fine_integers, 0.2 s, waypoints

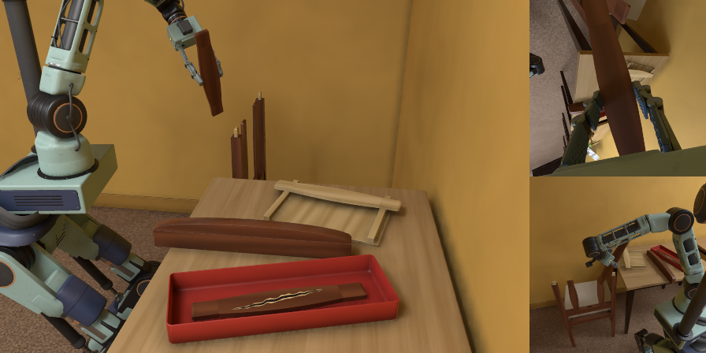R 366 313 1033, 49 -51 -71, 86 42 29, 54. Base. Camera 560 -1117 1376, -2 90 -43, 100 1 -2
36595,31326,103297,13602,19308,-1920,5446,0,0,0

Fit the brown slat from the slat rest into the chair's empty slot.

36654,34906,99797,11076,19777,-1742,4522,0,6,0
